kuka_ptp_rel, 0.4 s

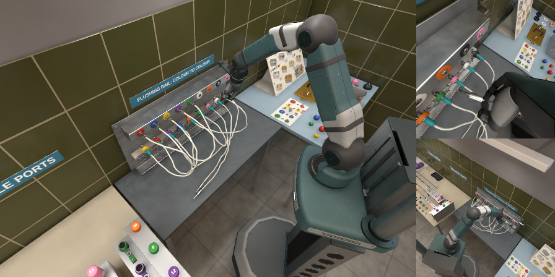R joints 42 34 99 38 83, 497 -340 268, 43 41 -80, -38 -72 -58, 0, tips 18 39 106, 19 54 107, 7 45 62. Torso joints 790. Base. Camera 335 516 983, 18 -63 -75, -96 -28 1

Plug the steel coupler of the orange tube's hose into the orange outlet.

PTP_REL {A1 -0.51, A2 2.59, A3 -4.51, A4 1.01, A5 3.54}
